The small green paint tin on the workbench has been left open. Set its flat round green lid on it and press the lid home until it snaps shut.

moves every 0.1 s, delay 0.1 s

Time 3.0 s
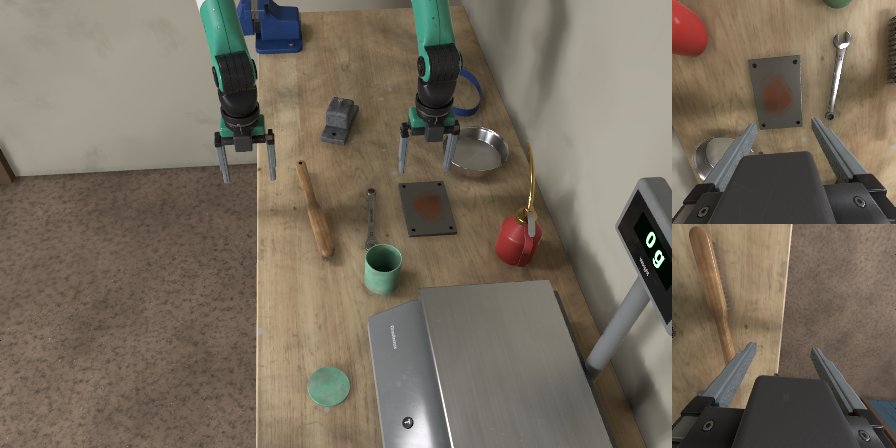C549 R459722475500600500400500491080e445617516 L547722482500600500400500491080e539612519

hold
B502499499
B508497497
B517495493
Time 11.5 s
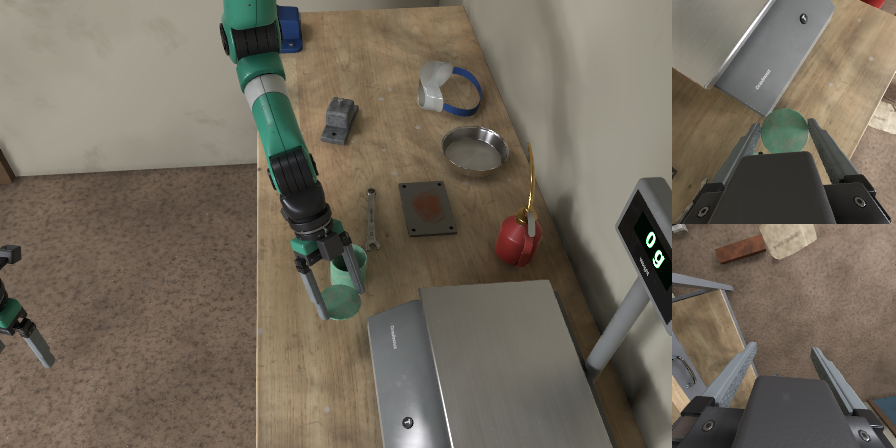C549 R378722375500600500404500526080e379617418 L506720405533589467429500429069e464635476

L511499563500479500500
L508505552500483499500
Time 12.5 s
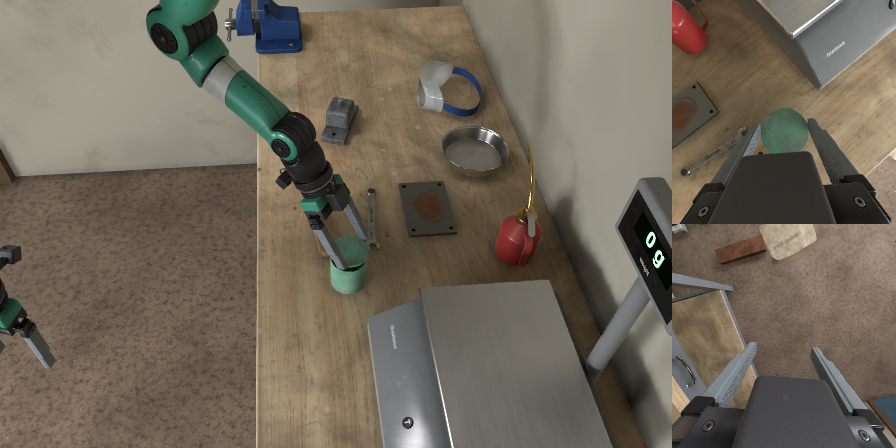C549 R378722375500600500404500526080e379617418 L510722428541588477450500413069e443630467

L499504499
L499508498
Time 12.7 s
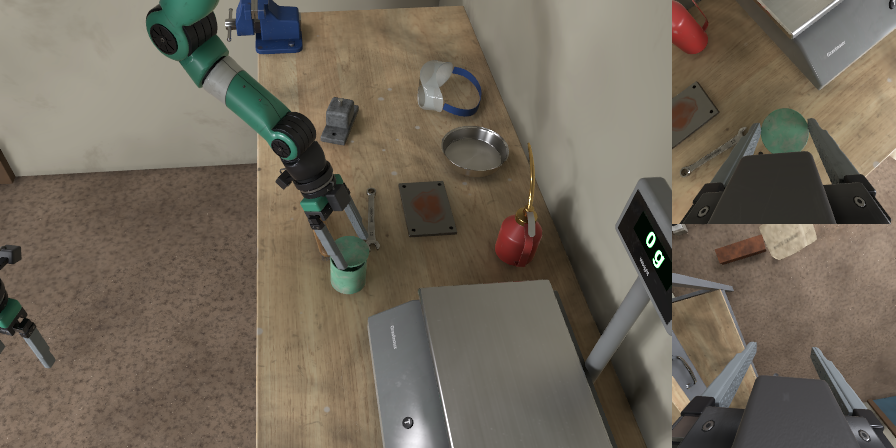C549 R378722375500600500404500526080e379617418 L510722428541588477450500413069e443630467

L499509498
L499508499
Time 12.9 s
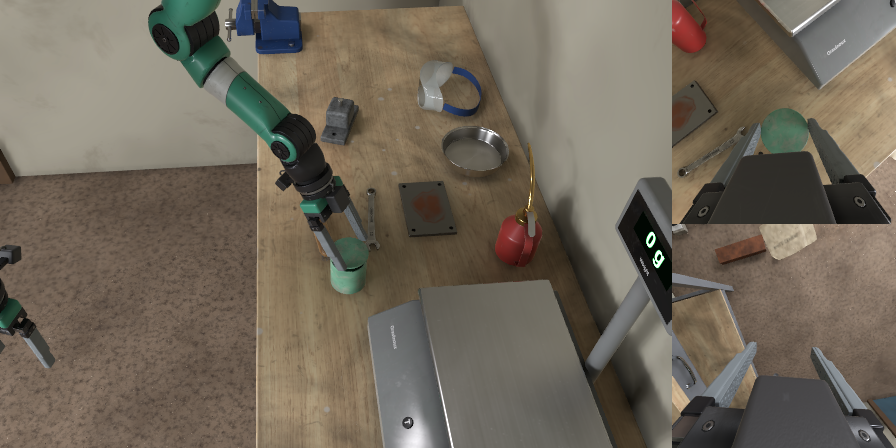C549 R378722375500600500404500526080e379617418 L510724428540588477450500413069e444631467

L499506500
L499504500500500500511
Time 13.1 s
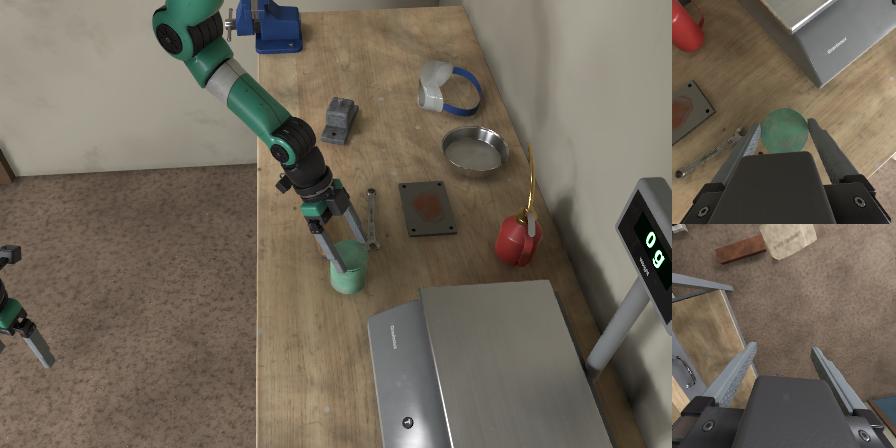C549 R378722375500600500404500526080e379617418 L510725428541588477450500413069e445631468

L500503500
hold
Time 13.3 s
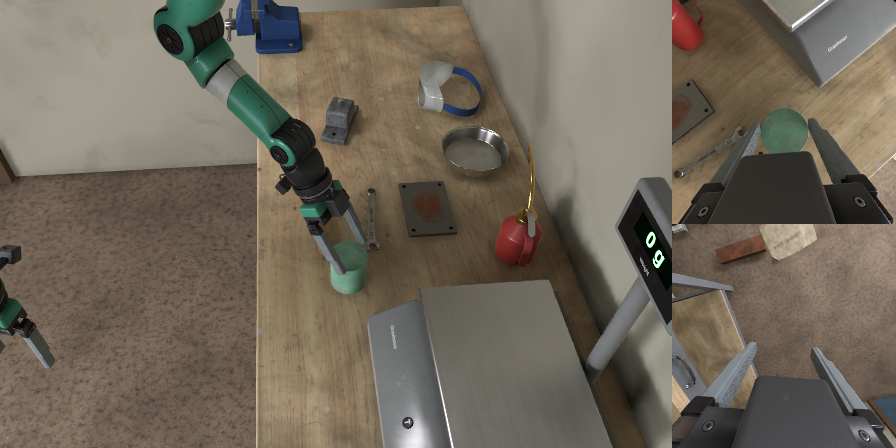C549 R378722375500600500404500526080e379617418 L510725428540588477450500413080e445631468

hold
L500499500
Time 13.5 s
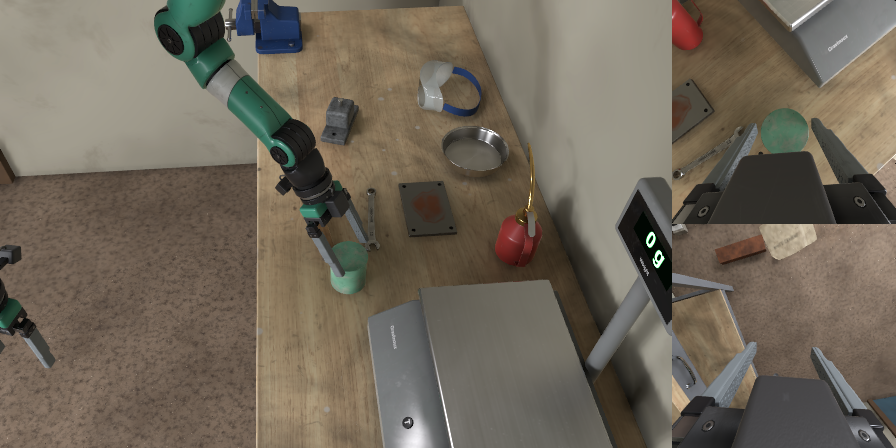C549 R378722375500600500404500526080e379617418 L510726428541588477450500413080e445632467

L499495500
L499491500
L499490501
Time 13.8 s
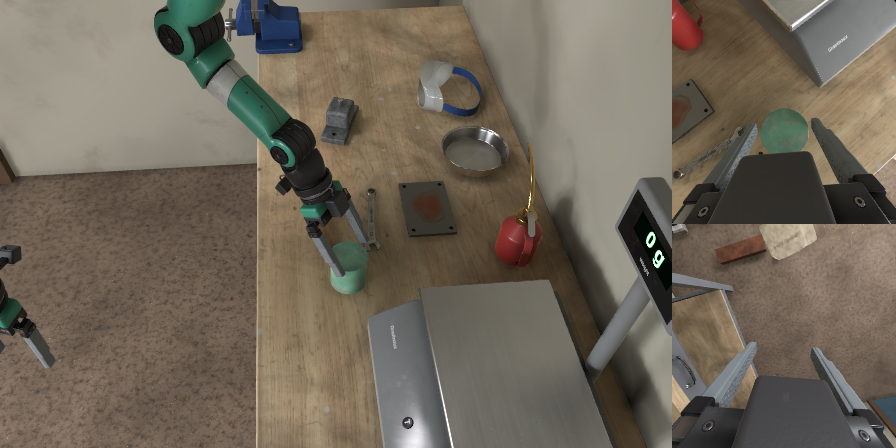C549 R378722375500600500404500526080e379617418 L510725428541588477450500413080e445631468

L498492501
hold
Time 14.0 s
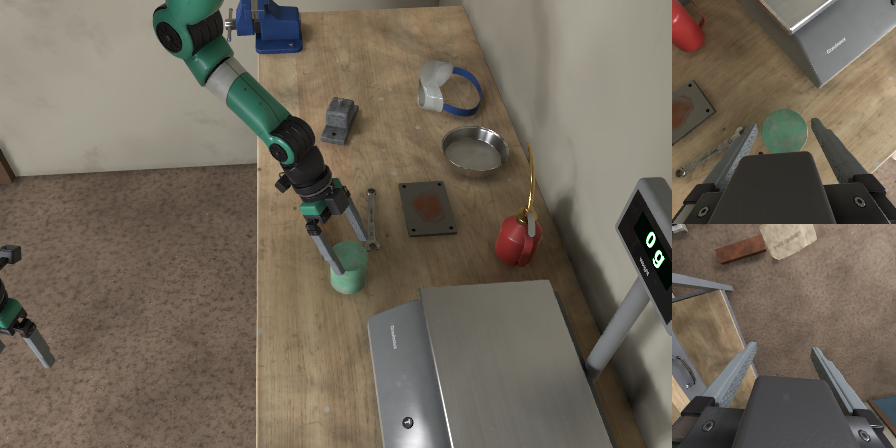C549 R378722375500600500404500526080e379617418 L509723428540588477450500413080e444631469

hold
L500499500
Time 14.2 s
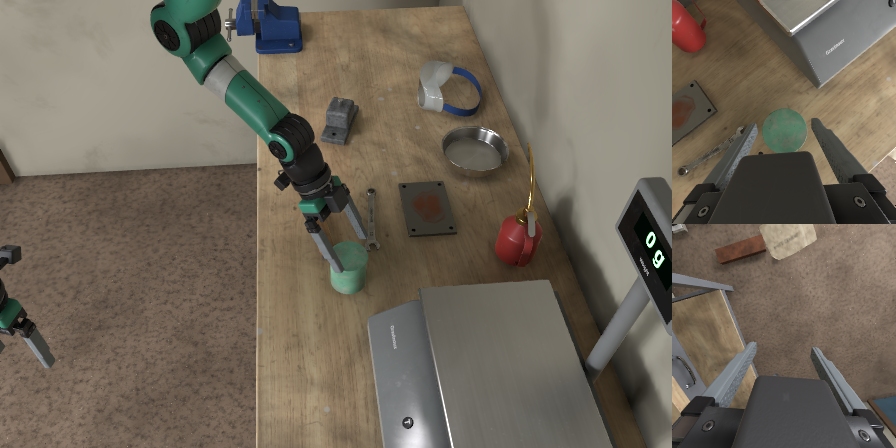C549 R378722375500600500404500526080e379617418 L509723428540588477450500413080e444630469

L500499500500500500460
L500500500500500500460
L500500500500500500460
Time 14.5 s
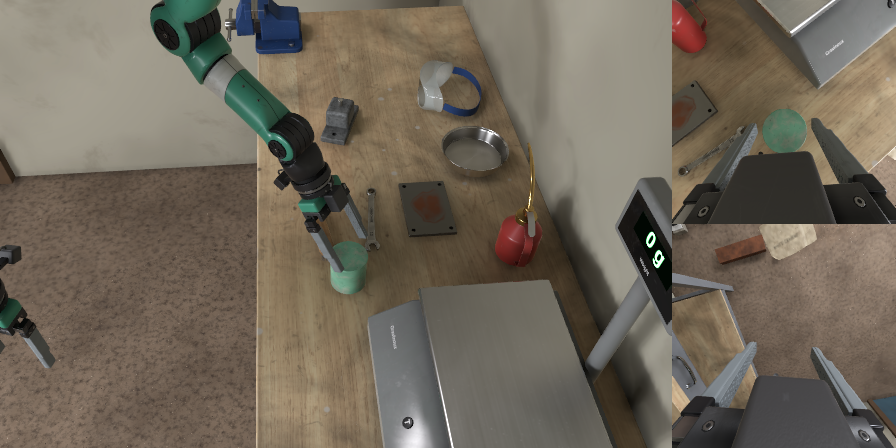C549 R378722375500600500404500526080e379617418 L509722428541588477450500413079e444630469

L500500500500500500460
L500500500500500500471
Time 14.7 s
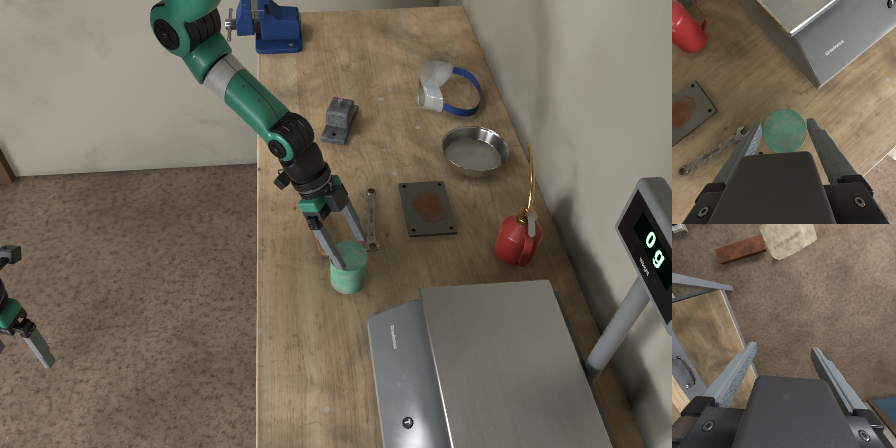C549 R378722375500600500404500526080e379617418 L509722428541588477450500413052e444630469

hold
hold
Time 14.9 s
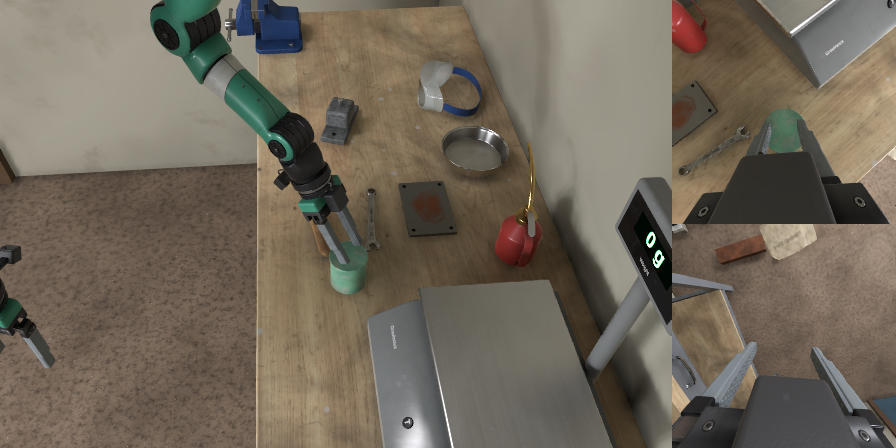C549 R378722375500600500404500526080e379617418 L509722428541588477450500413030e444630469

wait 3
L500503500
L500505500
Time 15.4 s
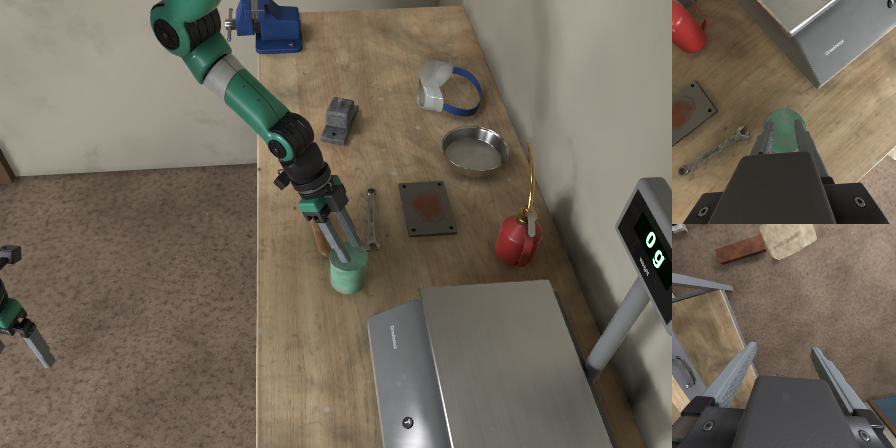C549 R378722375500600500404500526080e379617418 L509723428540588477450500413030e444630469

L501507500
L501508500
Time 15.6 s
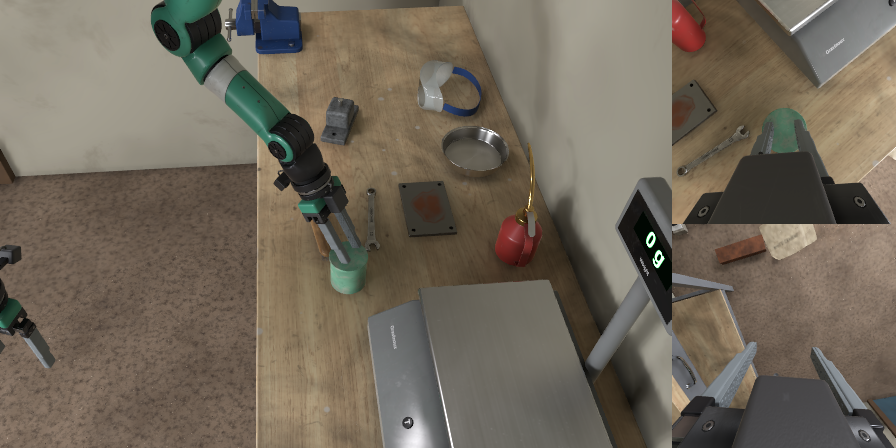C549 R378722375500600500404500526080e379617418 L509724428540588477450500413030e444631469

L500508500
L499507501
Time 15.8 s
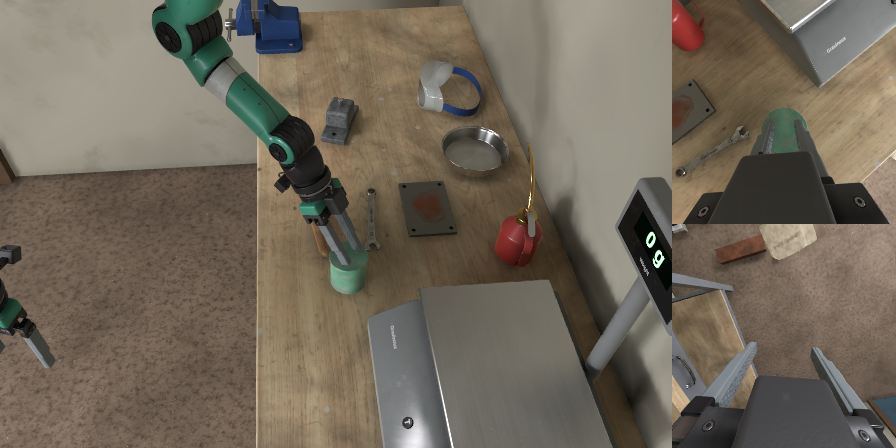C549 R378722375500600500404500526080e379617418 L510725428541588476450500413030e445631468

L498507501
L498508501
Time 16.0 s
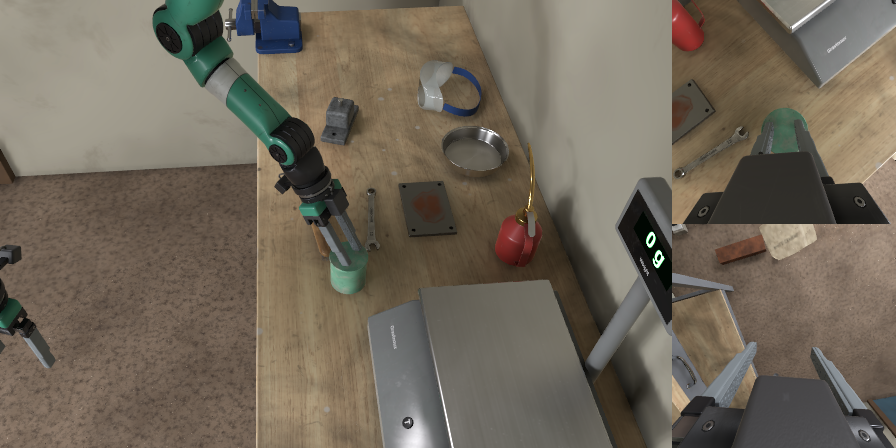C549 R378722375500600500404500526080e379617418 L510725428541588476450500413030e445631468

L498509501
hold
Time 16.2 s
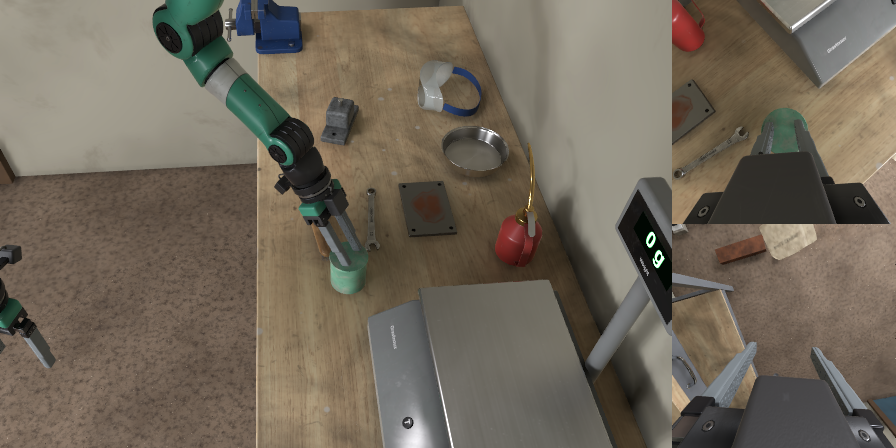C549 R378722375500600500404500526080e379617418 L509725428541588476450500413030e445631468

hold
hold
L498496501
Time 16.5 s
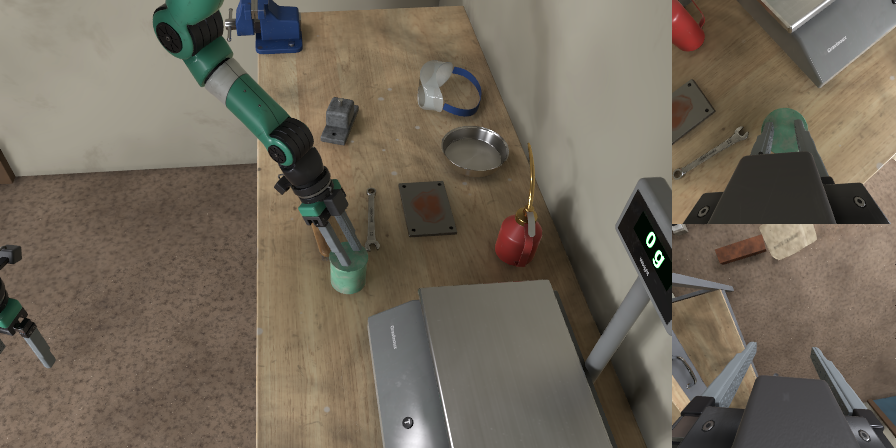C549 R378722375500600500404500526080e379617418 L509725428541588476450500413030e445631468

L499484501501500501540
L497467502501500501540
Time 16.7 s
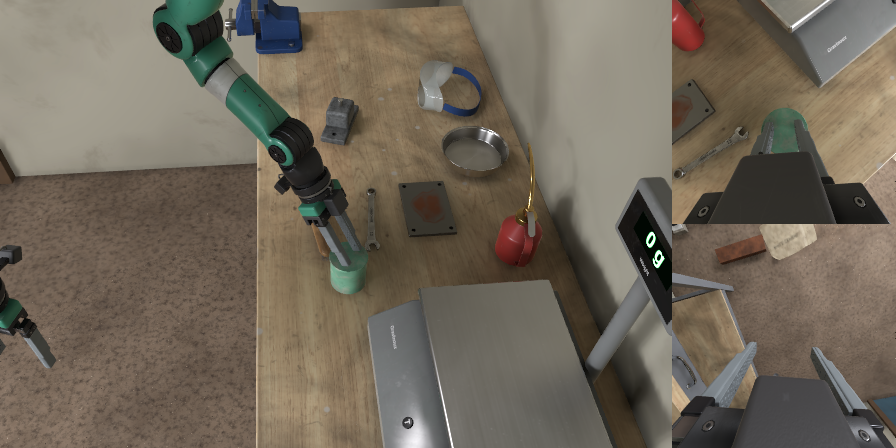C549 R378722375500600500404500526080e379617418 L509724428541588477450500413030e444631468

L497454502500501500540
L494455503500500500540
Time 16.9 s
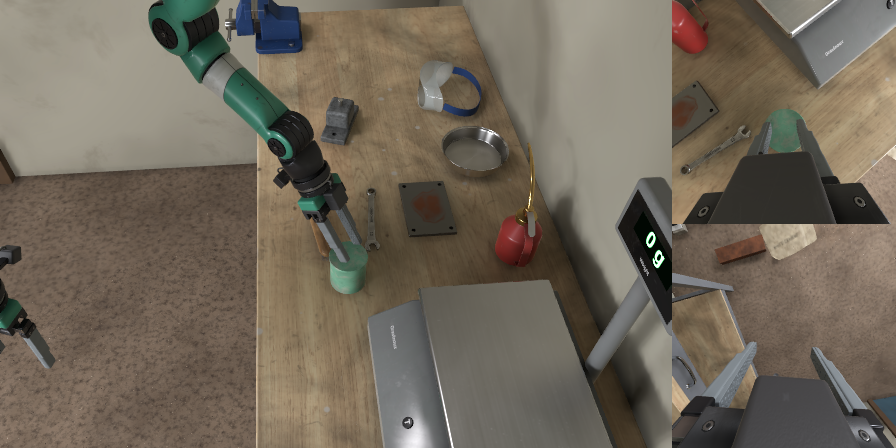C549 R378722375500600500404500526080e379617418 L509718428541588477450500413051e442629470

L494464503500500500529
L496477502
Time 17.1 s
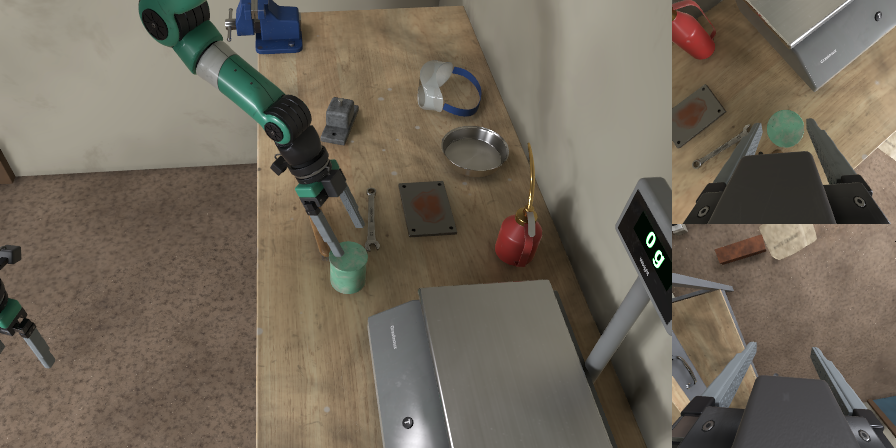C549 R378722375500600500404500526080e379617418 L508711429540588477450500413072e439626472

hold
hold
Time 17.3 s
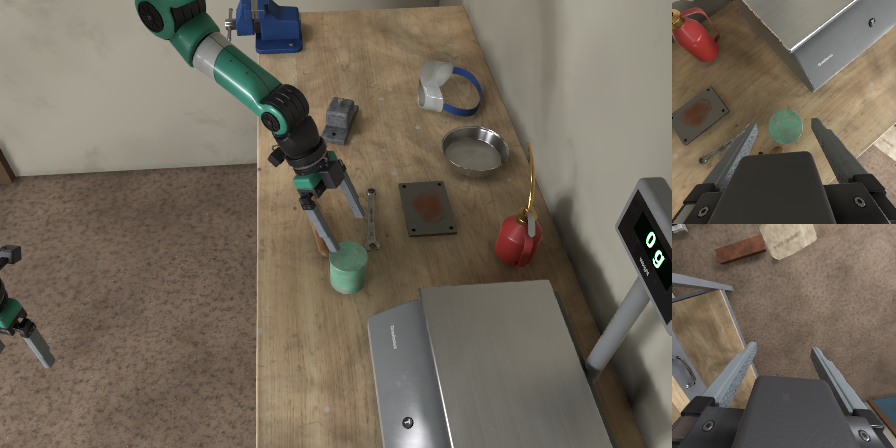C549 R378722375500600500404500526080e379617418 L507709429540589477450500413080e438625474

hold
hold
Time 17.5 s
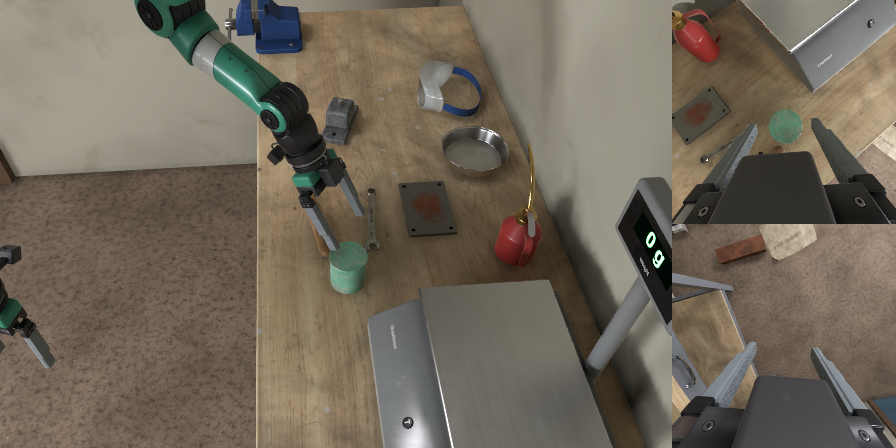C549 R378722375500600500404500526080e379617418 L507708429540588477450500413080e438625474

hold
hold
